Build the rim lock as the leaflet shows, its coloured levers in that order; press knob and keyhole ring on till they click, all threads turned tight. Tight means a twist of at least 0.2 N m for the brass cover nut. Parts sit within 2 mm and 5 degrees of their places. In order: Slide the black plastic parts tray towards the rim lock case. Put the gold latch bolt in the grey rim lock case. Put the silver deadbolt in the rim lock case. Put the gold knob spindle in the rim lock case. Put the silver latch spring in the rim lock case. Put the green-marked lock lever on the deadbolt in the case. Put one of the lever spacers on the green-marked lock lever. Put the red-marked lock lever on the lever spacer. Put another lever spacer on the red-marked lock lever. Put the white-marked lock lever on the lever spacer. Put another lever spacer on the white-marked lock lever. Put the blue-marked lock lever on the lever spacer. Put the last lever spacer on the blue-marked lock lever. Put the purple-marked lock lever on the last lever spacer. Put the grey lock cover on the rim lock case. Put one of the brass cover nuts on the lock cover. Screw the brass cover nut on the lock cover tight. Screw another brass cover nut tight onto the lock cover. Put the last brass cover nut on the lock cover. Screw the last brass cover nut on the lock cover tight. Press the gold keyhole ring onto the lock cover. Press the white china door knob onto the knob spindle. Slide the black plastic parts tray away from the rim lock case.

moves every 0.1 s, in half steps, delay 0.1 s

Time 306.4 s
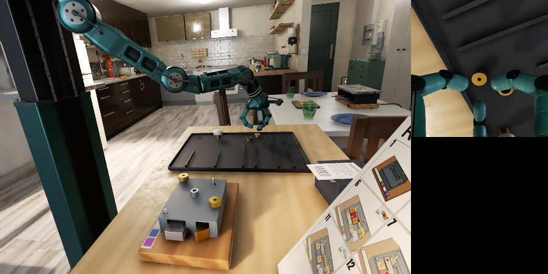C519 R550581490500600500414500450036t500474636i523513636m477513636e470520467

R500540497
R501532499
R500522500
R500514500
hold
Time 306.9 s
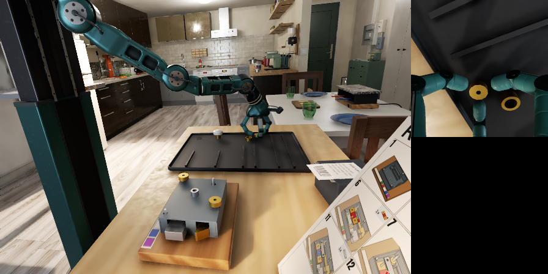C519 R550589490500600500414500450036t500474636i523513636m477513636e472519467

hold
hold
Rt500505500i496498500m504498500
hold
Rt500505500i496498500m504498500
Rt500503500i496497500m504498500
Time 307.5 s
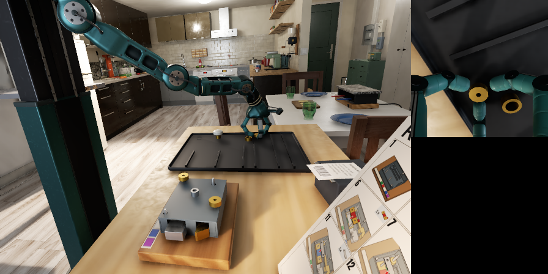C519 R550590490500600500414500450029t500478636i520512636m480512636e472519467

Rt500503500i496498500m504498500
Rt500503500i496497500m504498500
Rt500498500i496497500m499500500
Ri498499500
Rt500503498i496498497m506497497
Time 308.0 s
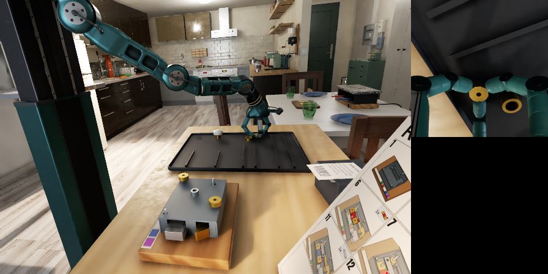C519 R550590490500600500414500450023t500479636i515509637m482511637e472519467

Rt500507496i492496494m510494494
R500496500
R500490500t500506497i492496495m509495494
R500482500
R500474500
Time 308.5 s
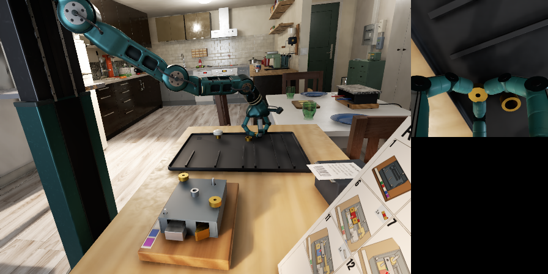C519 R550588490500600500413500450019t500481636i514508635m483510636e471520467

R500464500
R500452500
R500458500
R500478500
hold
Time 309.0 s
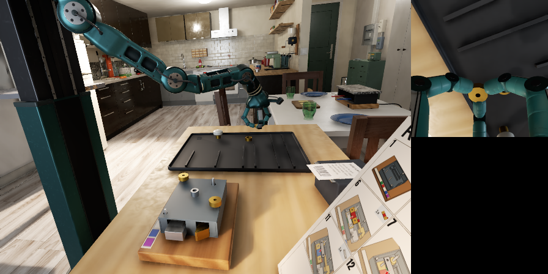C519 R550579490500600500414500450019t500481636i514508635m483510636e470521467

hold
hold
R491490472501500501500
R481480442501500504500
R467478413503500506500t500506496m510495493
R461478396503500506500t500507496i491495495m512494493
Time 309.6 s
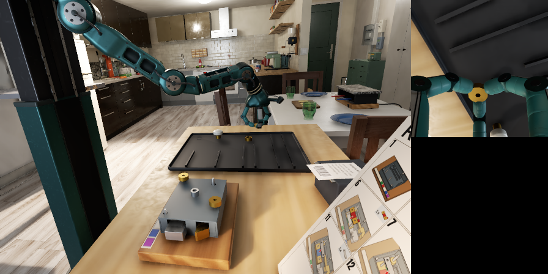C519 R546575479498600501414499450019t500481636i514508635m483510636e467525461

R454480383503500506500t500508495i490495493m513493491
R451482381i490494493m513493491
R448484381500500506500m513493491
R447484382500500506500m513493491
R446484381501500504500
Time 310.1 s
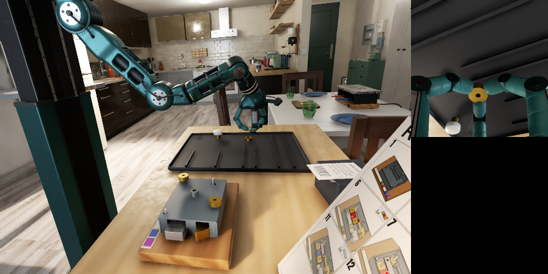C519 R535571451495600503414497450019t500482635i514508635m484510636e459533446

R444486382501502504500
R444486382
R443486384
R441488385501500501500
R440488386501502501500
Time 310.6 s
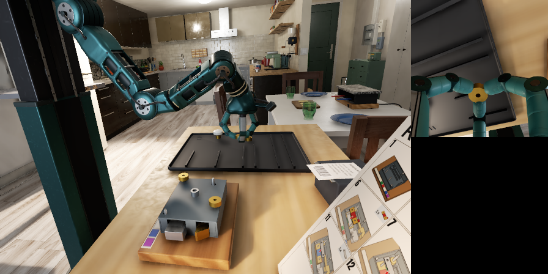C519 R519567420494600504413497450019t500482635i514508635m484509636e451536431

R439488385t500507496i492496495m512494493
R437490387500502500500t500506497i493497496m511495494
R436492388t500505497i493497496m510495494
R433492388499502499500i493497496m510495494
R433492388499502499500i493497495m511495493
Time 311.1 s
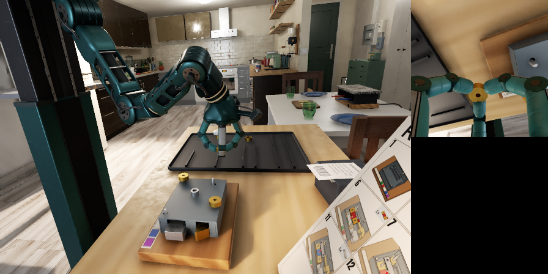C519 R503565390494600505412498452019t500481635i514508635m483510636e444534416

R432494389500502497500i493497496m510495494
R430498391500502497500i493497496m510496494
R430502397499502496500i493497496m510496494
R433504405499502496500t500506496i493497495m511495493
R442510419t500507496i491496494m512495492
